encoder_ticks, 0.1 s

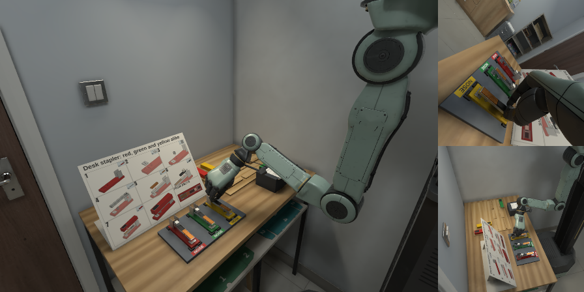R joints -3 -3 117 38 -87 -82, 497 149 843, 36 4 -93, 7 99 8, 0, tips 20 43 149, 22 70 150, 8 53 80, -13 50 72. Torso joints 647. Base. Camera -30 630 1383, 66 -63 -41, -70 -71 -2
2019,2012,3376,2483,1057,1113,0,20,43,149,22,70,150,8,53,80,-13,50,72,647,0,0,2048

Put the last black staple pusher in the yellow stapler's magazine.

2019,2024,3365,2483,1040,1126,0,20,49,147,22,65,148,8,53,80,-13,49,72,647,0,0,2048
